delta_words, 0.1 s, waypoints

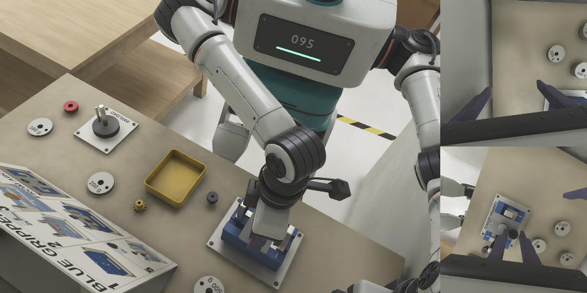R 134 606 262, 0 100 0, -25 0 -97, 33. L 284 603 94, 0 100 0, -94 0 34, 128. Camera 702, 8 79 61, 99 -10 0

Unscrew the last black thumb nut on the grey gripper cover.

R up 1 cw 15 L right 0
